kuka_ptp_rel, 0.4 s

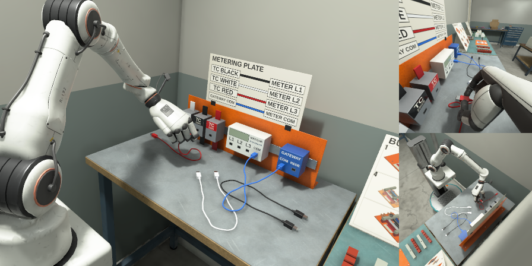R joints -27 32 96 -75 78 144, 692 107 95, 51 -8 -86, -15 -99 0, 2, tips 25 49 154, 26 81 156, 9 64 89, -14 61 80, -31 59 72. Torso joints 512. Base. Camera -101 -543 596, 72 55 -42, 63 -77 8

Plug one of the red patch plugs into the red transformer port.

PTP_REL {A1 4.09, A2 6.80, A3 -8.87, A4 -0.08, A5 0.49, A6 -2.55}
GRIP(0.0)
